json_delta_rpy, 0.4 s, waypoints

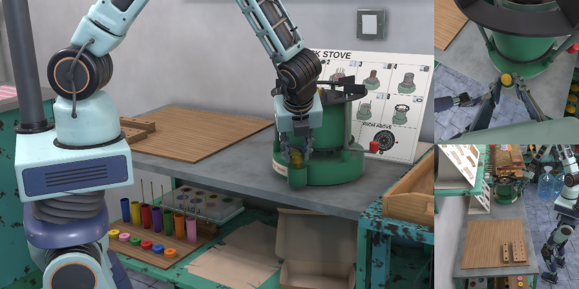R 496 -19 959, 22 53 -82, 96 -28 8, 30. Base. Camera -43 -1182 1408, 27 91 -31, 95 -30 -5

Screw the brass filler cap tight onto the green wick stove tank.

{"arm": {"position": {"x": 3.1, "y": 2.1, "z": -6.4}, "rotation": {"roll": 0.1, "pitch": 0.0, "yaw": 0.0}, "grip": 0.00}, "base": {"forward": -0.3, "left": 0.3, "turn_left": 0.0}}
